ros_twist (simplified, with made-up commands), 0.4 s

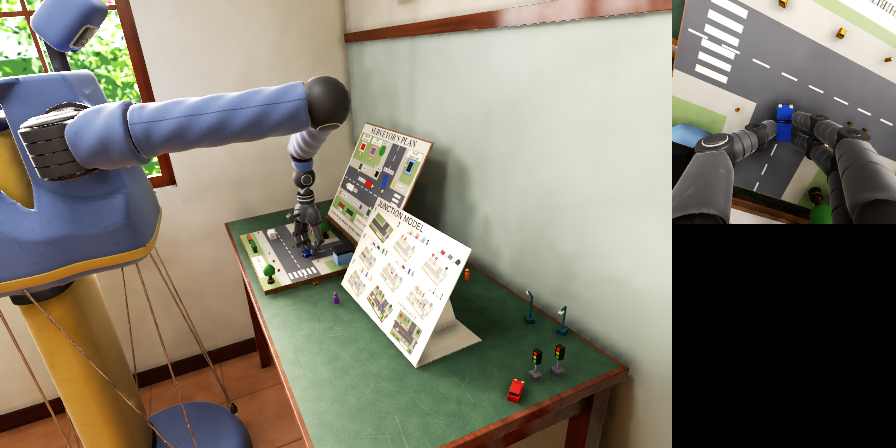R 628 69 43, -4 0 -100, -41 91 2, 16, tips 0 -20 176, 15 19 178, -15 19 178. Base. Camera 384 -1256 702, 23 89 -39, 95 -29 -10

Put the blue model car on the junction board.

twist: {linear: {x: 0.000, y: 0.001, z: 0.005}, angular: {x: 0.00, y: 0.00, z: 0.00}}
gripper: {position: 0.023}
thumb: {thumb_x: 0.000, thumb_y: -0.029, thumb_z: 0.009}
index: {index_x: 0.000, index_y: 0.021, index_z: 0.006}
middle: {middle_x: 0.000, middle_y: 0.023, middle_z: 0.006}
cmd_vel: {linear: {x: 0.000, y: 0.000}, angular: {z: 0.000}}
